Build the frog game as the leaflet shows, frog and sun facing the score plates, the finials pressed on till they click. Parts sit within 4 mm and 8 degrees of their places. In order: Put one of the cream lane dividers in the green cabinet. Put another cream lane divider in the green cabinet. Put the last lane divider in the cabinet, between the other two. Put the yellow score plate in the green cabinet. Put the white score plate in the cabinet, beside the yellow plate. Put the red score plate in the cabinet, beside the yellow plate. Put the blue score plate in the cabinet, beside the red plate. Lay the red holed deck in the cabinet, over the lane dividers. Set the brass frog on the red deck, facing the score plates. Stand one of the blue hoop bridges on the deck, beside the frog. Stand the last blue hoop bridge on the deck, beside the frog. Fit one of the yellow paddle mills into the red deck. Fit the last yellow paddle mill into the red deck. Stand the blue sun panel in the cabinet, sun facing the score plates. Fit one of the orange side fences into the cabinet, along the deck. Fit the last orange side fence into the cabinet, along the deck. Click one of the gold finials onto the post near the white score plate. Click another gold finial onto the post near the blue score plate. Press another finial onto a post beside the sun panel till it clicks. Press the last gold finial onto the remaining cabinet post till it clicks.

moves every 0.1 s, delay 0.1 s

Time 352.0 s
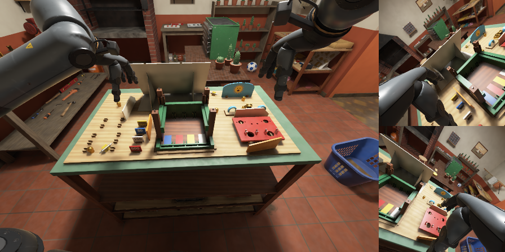C544 R554542336499600499514501599096t517487622i529606624m506607625r482607621e615538269 L446559358500600499487499401096t517513622i529394623m506393625r482393621e381548278 E507544

hold
R500498500 L500498500
R500494500e500494500 L500493500e500494500
R500487500e500487500 L500487500e500487500
R500481499e500481500 L500482499e500481500
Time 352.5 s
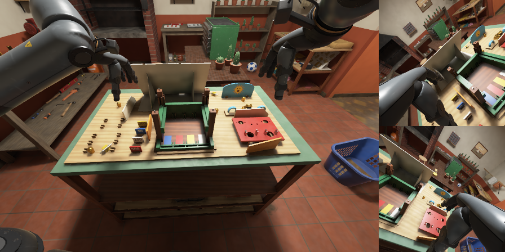C544 R554542336499600499514501599096t517487622i529606624m506607625r482607621e615538269 L446559358500600499487499401096t517513622i529394623m506393625r482393621e381548278 E507544

R500477499e500478500 L500477499e500478500
R500474500e499477501 L500474500e501477501
R500478500e499480501 L500478500e501480501
R500481500e500482501 L500481500e500483501
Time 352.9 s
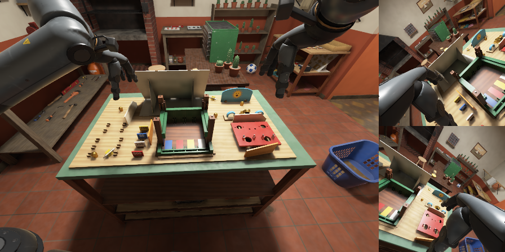C544 R554540336499600499514501599096t517487622i529606624m506607625r482607621e615537270 L446557358500600499487499401096t517513622i529394623m506393625r482393621e381547279 E507544

R500481500e500480500 L500480500e500481500
R500479500e500479500 L500479500e500479500
R500479499e500479500 L500479500e500479500
R500479499e500479500 L500479500e500479500
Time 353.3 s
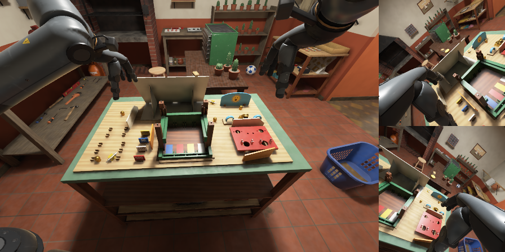C544 R554541336499600499514501599096t517487622i529606624m506607625r482607621e615538270 L446557358500600499487499401096t517513622i529394623m506393625r482393621e382548279 E507544

R500479500e500479500 L500479500e500478499
R500480500e500480500 L500480500e500480499
R500481500e500480500 L500481500e500481500
R500480500e500479500 L500480500e500480500
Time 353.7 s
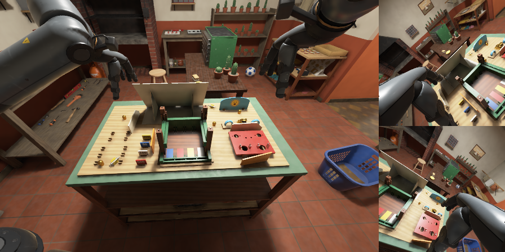C544 R554541336500600499514501599096t517487622i529606624m506607625r482607621e615538269 L446557359500600499487499401096t517513622i529394623m506393625r482393621e382548279 E507544

R500478500e500478500 L500478499e500478500
R500479500e500478500 L500479499e500478499
R500483500e501480499 L500483500e499479498
R500489500e501485498 L500489500e499484498
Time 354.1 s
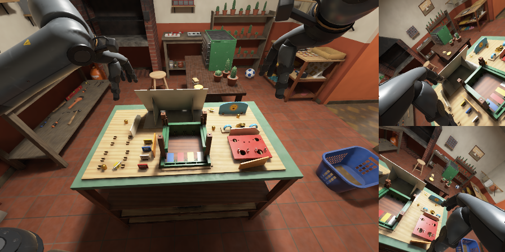C544 R554542336500600499514501599096t517487622i529606624m506607625r482607621e615538269 L446558358500600499487499401096t517513622i529394623m506393625r482393621e381548278 E507544

R500495500e501493499 L500495500e499493499
hold
hold
L500500500
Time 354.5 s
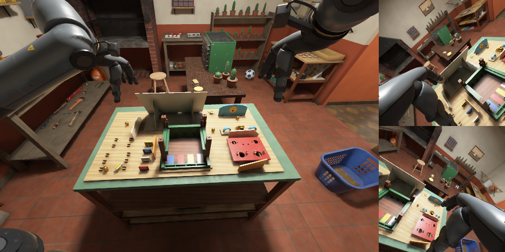C544 R554543336499600499514501599096t517487622i529606623m506607625r482607621e615539269 L446560358500600499487499401096t517513622i529394623m506393625r482393621e381549278 E507544

hold
R500499499
B506500503
B518500509
B531500517
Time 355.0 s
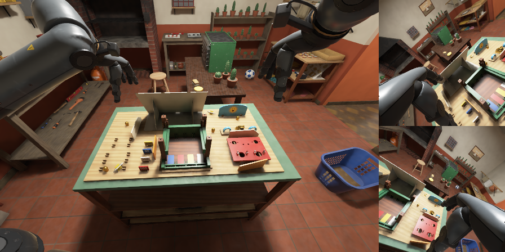C543 R554543336499600500514500599096t517487622i529606623m506607625r482607621e615539272 L446559359500600499487499401096t517513622i529394623m506393625r482393621e381549280 E507544

B543501523
L499504508 B552501528
B558502530
R498500502 B559502530
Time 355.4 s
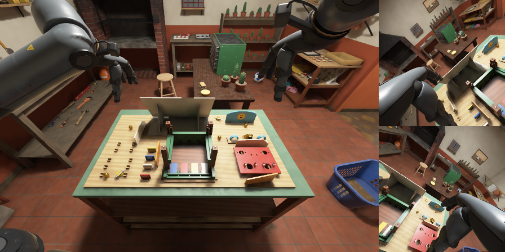C544 R554543336499600500514501599096t517487622i529606623m506607625r482607621e615539274 L446560358500600499487499401096t517513622i529394623m506393625r482393621e380549279 E507544

B556502528
B551501524
B543501520
B532501515
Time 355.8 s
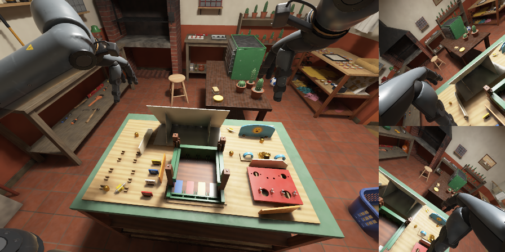C544 R554543336500600499514501599096t517487622i529606623m506607625r482607621e615539272 L446560358500600499487499401096t517513622i529394623m506393625r482393621e381549278 E507544

R501499497 L501499497 B518500509
hold
hold
hold
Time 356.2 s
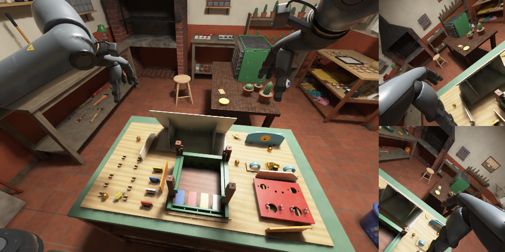C544 R554543336500600499514501599096t517487622i529606623m506607625r482607621e615539268 L446560358500600498487498401096t517513622i529394623m506393625r482393621e381549276 E507544

hold
L500501504
hold
hold
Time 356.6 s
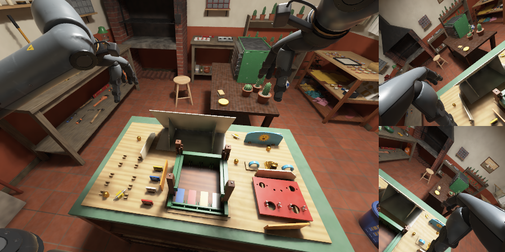C544 R554543336499600500514500599096t517487622i529606623m506607625r482607621e615539270 L446560358500600499487499401096t517513622i529394623m506393625r482393621e381549278 E507544

hold
hold
L506494502499494499500
L513491509497488498500
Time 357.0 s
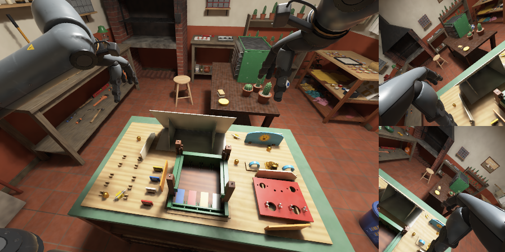C544 R554543336499600499514501599096t517487622i529606623m506607625r482607621e615539269 L446560359500600499487499401096t517513622i529394623m506393625r482393621e381549278 E507544

L522497517495481497500
L529506520494475496500
L533509520494472496500e534499541
Re500500500 L533509519494471496500e534487534
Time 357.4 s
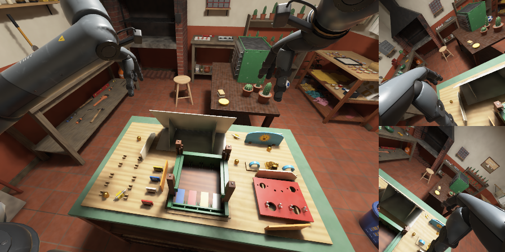C544 R554543336500600499514501599096t517487622i529606623m506607625r482607621e616539269 L455559364506600493514492401096t517513622i529394623m506393625r482393621e391550292 E507544

L532509518494471496500e533477528
L531509519494472496500e533476524
L531510519494472495500e536476522
L531511519494472495500e538475519
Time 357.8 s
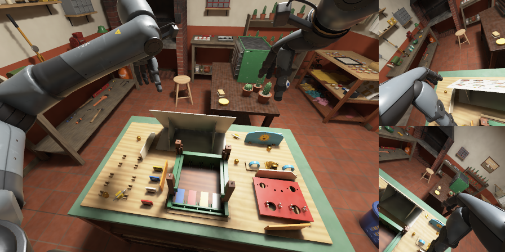C544 R554543336500600499514501599096t517487622i529606623m506607625r482607621e615539269 L471563373516598487557480420096t517513622i529394623m506393625r482393621e410540308 E507544

L532513519494471496500e542477517
L531516519494472496500e543481514
L528525517494475496500e541491512
L524534515495478496500e535505510
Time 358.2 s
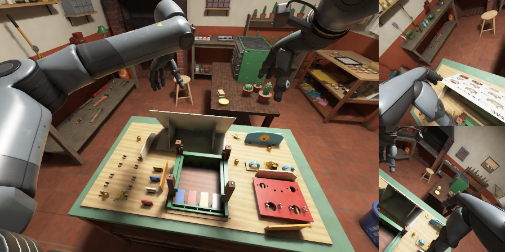C544 R554543336500600499514501599096t517487622i529606623m506607625r482607621e615539269 L483569380526596487581471449096t517513622i529394623m506393625r482393621e424532313 E507544

L516538510498485497500
L506535505499493499500
L501521501
L499507499
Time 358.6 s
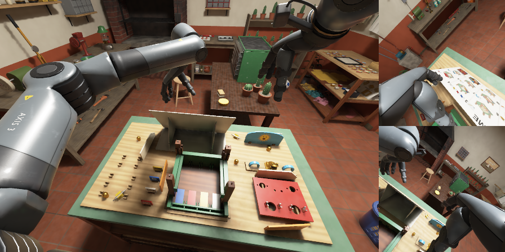C544 R554543336499600499514501599096t517487622i529606623m506607625r482607621e615539269 L491583385532594489589466471096t517513622i529394623m506393625r482393621e434537316 E507544

hold
hold
hold
hold
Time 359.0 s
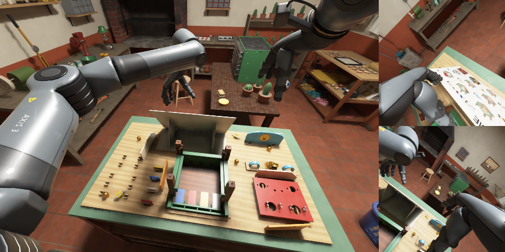C544 R554543336499600499514501599096t517487622i529606623m506607625r482607621e615539269 L491585385532594489589466471096t517513622i529394623m506393625r482393621e434538317 E507544

hold
Lr501508501
Lr503537497
Lr505562472
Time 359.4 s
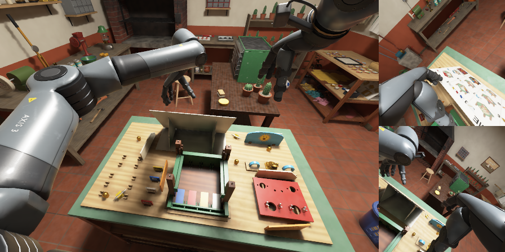C544 R554543336499600499514501599096t517487622i529606623m506607625r482607621e615539269 L491585385532594489589466471096t517513622i529394623m506393625r482395621e434538316 E507544

Lr504555453
Lr502528452
Lr500506472
Lr500500490
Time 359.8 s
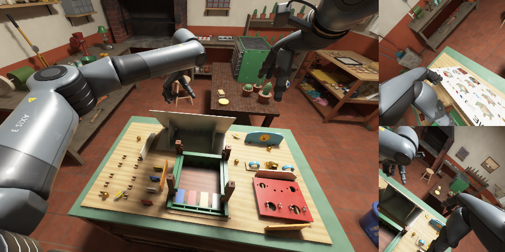C544 R554543336499600499514501599096t517487622i529606623m506607625r482607621e615539269 L491585385532594489589466471096t517513622i529394623m506393625r487460579e434538316 E507544

Lr500500496
hold
Rr501492501
Rr503463497
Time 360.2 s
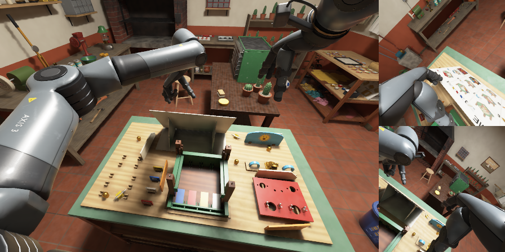C544 R554543336499600499514501599096t517487622i529606623m506607625r482607621e615539269 L491585385532594489589466471096t517513622i529394623m506393625r487460567e434538316 E507544

Rr505438472
Rr504446451
Rr502472455
Rr500493475
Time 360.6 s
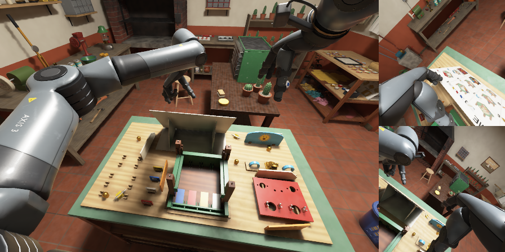C544 R554543336499600499514501599096t517487622i529606623m506607625r487542585e615539269 L491585385532594489589466471096t517513622i529394623m506393625r487460567e434538316 E507544

hold
Rr500500494
hold
R498501500500500501500
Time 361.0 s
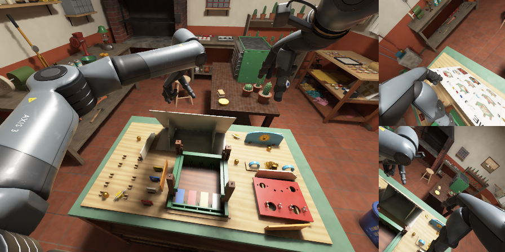C544 R554543336499600499514501599096t517487622i529606623m506607625r487540569e615539269 L491585385532594489589466471096t517513622i529394623m506393625r487460567e434538316 E507544

R495502500499499503500
R492503499499498505500e500499499
R488503499498497507500e501499498
R485503498498496509500e501500498
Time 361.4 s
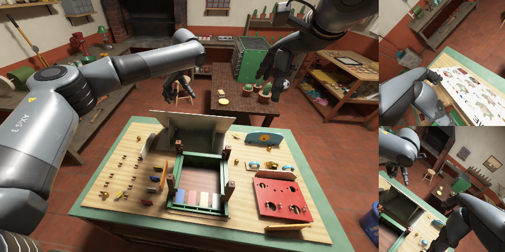C544 R552544336495600498513502599096t517487622i529606623m506607625r487540567e615539269 L491585385532594489589466471096t517513622i529394623m506393625r487460567e434538316 E507544

R481503498497496512500e501502499
R478503497496496514500e501502499
R475502496495496517500e501504499
R473501496494496520500e502506498
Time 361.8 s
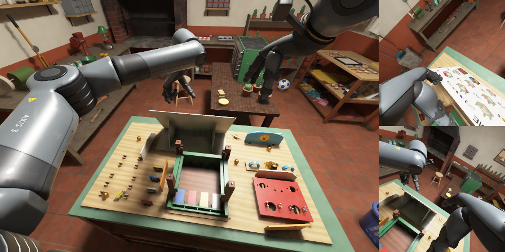C544 R542545335476597492505509599096t517487622i529606623m506607625r487540567e616540269 L491585385532594489589466471096t517513622i529394623m506393625r487460567e434538316 E507544

R472498496493497522500e502505498
R472493496492498525500e503504496
R471488496490500528500e503504496
R473482498489502530500e503505496
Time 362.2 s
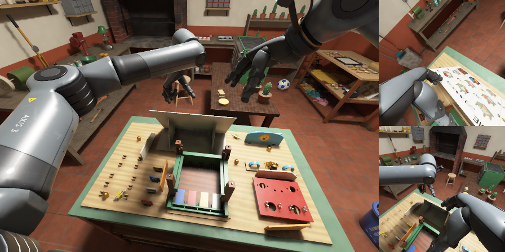C544 R528543333445581481496520598096t517487622i529606623m506607625r487540567e617542268 L491585385532594489589466471096t517513622i529394623m506393625r487460567e434537316 E507544

R476477502487504532500e504505495
R480472507485506535500e503506496
R487468514483509537500e503507496
R496465522481512538500e503505495
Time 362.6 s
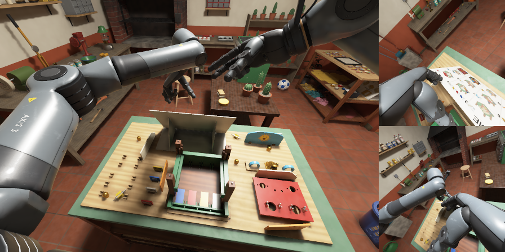C544 R517531335412541474489536593096t517487622i529606623m506607625r487540567e618544266 L491585385532594489589466471096t517513622i529394623m506393625r487460567e434537316 E507544

R506465527479513539500e504505493
R512468522478511536500e504505492
R516470516477508533500e505505491
R520474515477506531500e505505491
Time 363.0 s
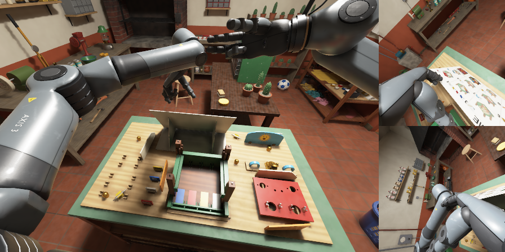C544 R520514345402483487479555581096t517487622i529606623m506607625r487540567e619545263 L491585385532594489589466471096t517513622i529394623m506393625r487460567e434537316 E507544

R526479520476507531500e505505490
R531486526473509531500e506505489
R536495531471510531500e505504489 Le500500500
R541505535470511530500e506503488
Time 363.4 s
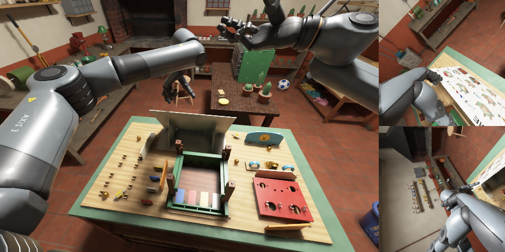C544 R533505356421440513459568561096t517487622i529606623m506607625r487540567e621547259 L491585385532594489589466471096t517513622i529394623m506393625r487460567e434537316 E507544

R543517537468511529500e505503489
R545529537466512528500e505503489
R545541535465513527500e505503489
R545553531463513526500e505501488
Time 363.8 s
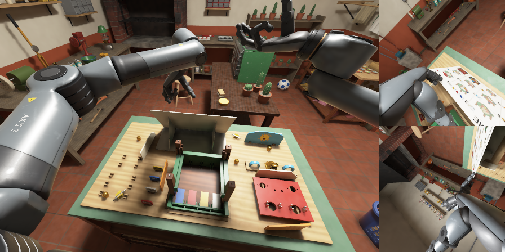C544 R551511371452429551440569540096t517487622i529606623m506607625r487540567e623547255 L491585385532594489589466471096t517513622i529394623m506393625r487460567e434537316 E507544

R542565524462513525500e504502488
R537572516462513524500e504502489 Le500502500
R529568509465512518500e502501493
R518558503470510510500e501499497 Le500500500
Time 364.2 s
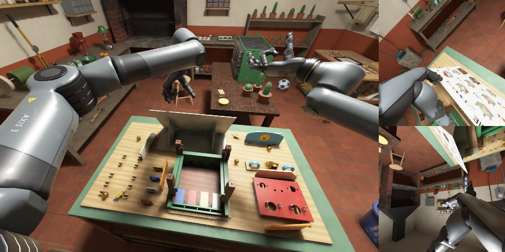C544 R571539383489457590420558518096t517487622i529606623m506607625r487540567e624548251 L491585385532594489589466471096t517513622i529394623m506393625r487460567e434538316 E507544

R508551497472506505500e500499500 Le500501500
R509550496471506503500e499500503
R517549499470507500500e497501509 Le501495500
R525548498468508497500e495502514
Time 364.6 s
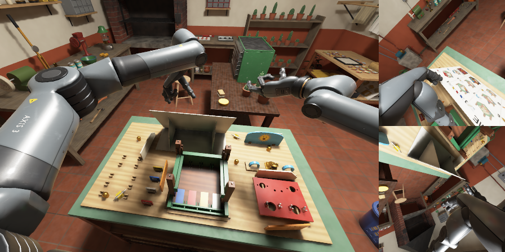C544 R577565383503499600415553503096t517487622i529606623m506607625r487540567e625548250 L491585385532594489589466471096t517513622i529394623m506393625r487460567e434538317 E507544

R524544493468507497500
R519539486469505498500
R513534480469503498500
R509528475470501499500
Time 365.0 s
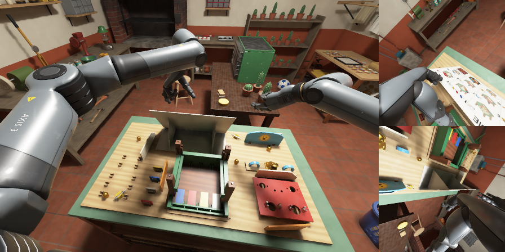C544 R587586379513543589416553486096t517487622i529606623m506607625r487540567e623549256 L491585385532594489589466471096t517513622i529394623m506393625r487460567e434537316 E507544

R506522473472500499500
R504517472473498500500
R502512471474497500500
R501508471476496500500
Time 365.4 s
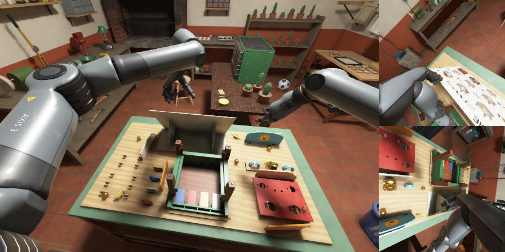C544 R590598366513576564417543465096t517487622i529606623m506607625r487540567e620549261 L491585385532594489589466471096t517513622i529394623m506393625r487460567e434537316 E507544

R500503472478496501500
R500499473480495501500
R500497475482494501500
R500496478483494501500
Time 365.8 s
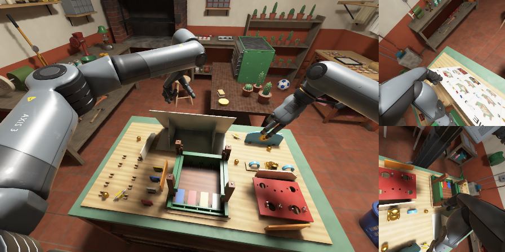C544 R590600352507594533420525446096t517487622i529606623m506607625r487540567e618548266 L491585385532594489589466471096t517513622i529394623m506393625r487460567e434537316 E507544

R500494480485494501500
R501493483487495501500
R501493485488495501500
R501494487490495501500
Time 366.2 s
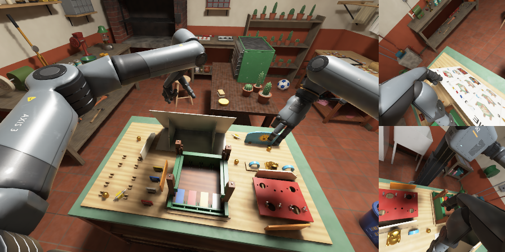C544 R589597342502599513425510435096t517487622i529606623m506607625r487540567e616548269 L491585385532594489589466471096t517513622i529394623m506393625r487460567e434537316 E507544

R501494489492496501500
R501495492494497501500
R500496494496498501500
R500498496497498500500
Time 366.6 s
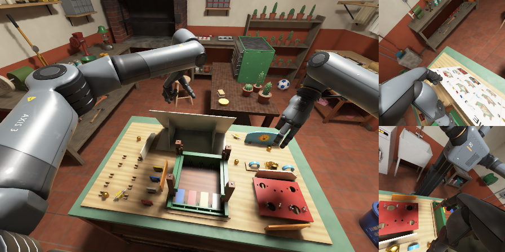C544 R590595338500600502428502430096t517487622i529606623m506607625r487540567e615548271 L491585385532594489589466471096t517513622i529394623m506393625r487460567e434537316 E507544

hold
hold
R500499500
hold
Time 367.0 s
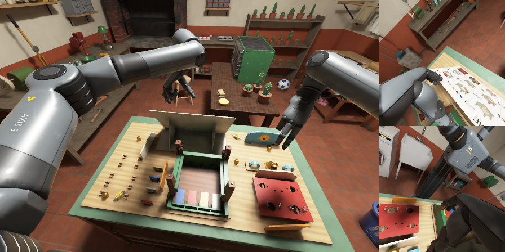C544 R590595337500600500429500429096t517487622i529606623m506607625r487540567e615548271 L491585385532594489589466471096t517513622i529394623m506393625r487460567e434537316 E507544

hold
R503496499500494500500t500505501i500496501m500495500e498495503
R506495499500487500500t500510502i499490501m500489500e496492507
R509502500500479500500t500513502i499489501m500488500e493489510
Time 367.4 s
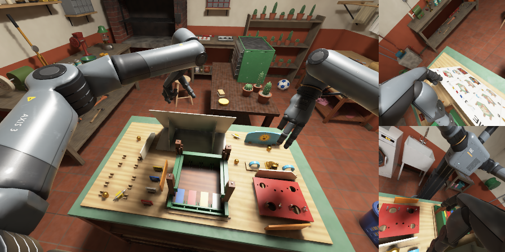C544 R591593337500600500436500423094t517491623i529601625m506602625r487540567e614546272 L491585385532594489589466471096t517513622i529394623m506393625r487460567e434537316 E507544

R511513501499473500500t500512501i499488500m500488500e489484513
R513520500499471500500i499489500m500488500e490486510
R513523500500471500500i499489500m500488500e492490509
R511531500500475500500i499488500m500488500e493496507
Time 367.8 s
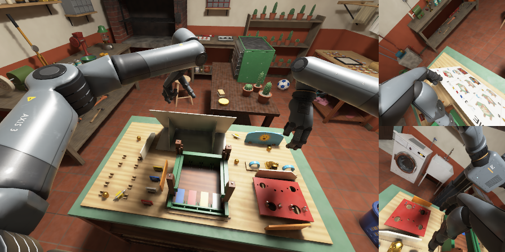C544 R596601337499600499473499404066t517504626i527586625m506586625r487540567e610541277 L491585385532594489589466471096t517513622i529394623m506393625r487460567e434537316 E507544

R509539500500481499500t500502498i499488500m500488500e494505507
R505543500501489499500t500508499i499488500m500488500e496512507
R501544500t500510500i499488500m500488500
R500544500t500511500i499494500m500495500
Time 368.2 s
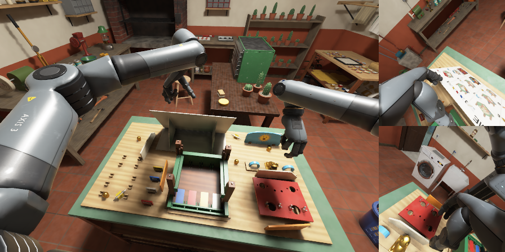C544 R599617337500600499491500400048t517508624i526573625m506573625r487540567e608543279 L491585385532594489589466471096t517513622i529394623m506393625r487460567e434537316 E507544

R500544500t500512500i500495500m500495500
R500543500t500511500m500497500
R499543500t500511500
R499541500t501513497i499492498m500492497r500500499
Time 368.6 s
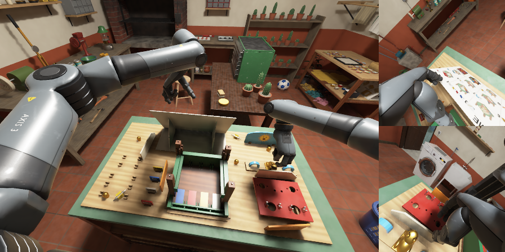C544 R599638337500600499491499400027t517523624i525566625m506567625r487540567e605556283 L491586385532594489589466471096t517513622i529394623m506393625r487460567e434537316 E507544

R499535500t500501500i500499500m500499500r500501500e490517507
R500520500t500504499i500498499m500498499e493508506
R500506500t499498501i500504500m500504501
hold
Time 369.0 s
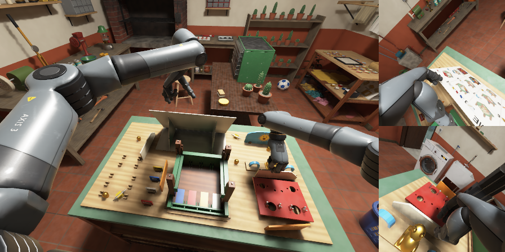C544 R599648337500600500491500400019t517528623i525564624m506564624r487541567e602560284 L491585385532594489589466471096t517513622i529394623m506393625r487460567e434537316 E507544

Ri500502501m500502501r500499500
Ri500501501
hold
hold
hold
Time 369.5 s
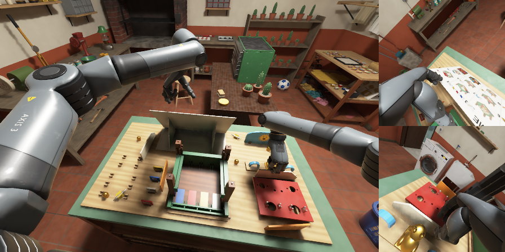C544 R599648337500600500491500400022t517527623i525566625m506566625r487540567e602560285 L491585385532594489589466471096t517513622i529394623m506393625r487460567e434537316 E507544

hold
hold
hold
R501504497499501501500
R502509495
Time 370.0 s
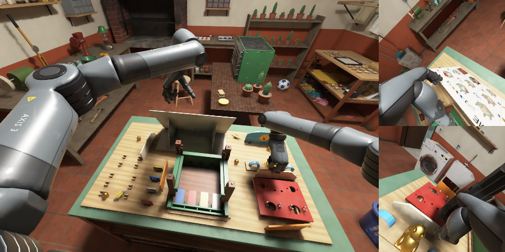C544 R599648337500600499491499400022t517527623i525566625m506566625r487540567e602560284 L491585385532594489589466471096t517513622i529394623m506393625r487460567e434537316 E507544

R502513496
R501514498
R499514499
R499513500
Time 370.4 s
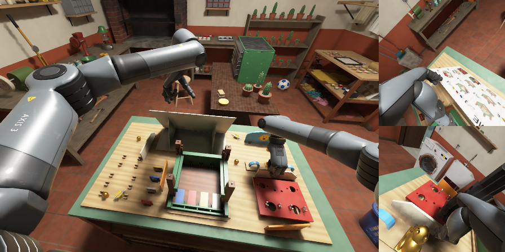C544 R599654335500600499490499400022t517527623i525566625m506566625r487540567e600564285 L491585385532594489589466471096t517513622i529394623m506393625r487460567e434537316 E507544

R500508500
hold
hold
Rt500503500i500496500m500497500
Rt500505500i499494500m500495500
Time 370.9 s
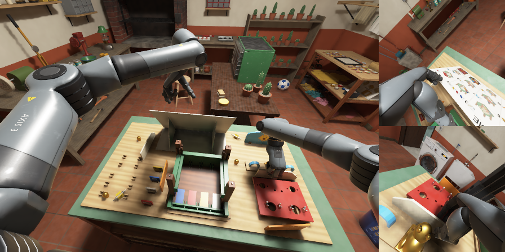C544 R599656335500600499490499400021t517528623i525566625m506565625r487540567e600565285 L491585385532594489589466471096t517513622i529394623m506393625r487460567e434537316 E507544

Ri499494500m500495500 L500500500
Rt500504500i499494500m500495500
Rt500504500i499494500m500495500
Rt500504500i499494500m500495500
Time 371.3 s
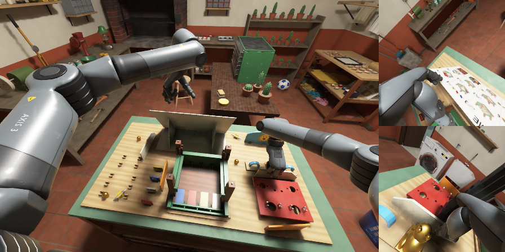C544 R599656335500600499490499400010t517532623i525559625m506560625r487540567e600565285 L491585385532594489589466471096t517513622i529394623m506393625r487460567e434537316 E507544

Rt500504500i499493499m500495500
Rt500504500m500495500
Rt500504499m500498499
Rt502515495i499492497m500494497r500501498
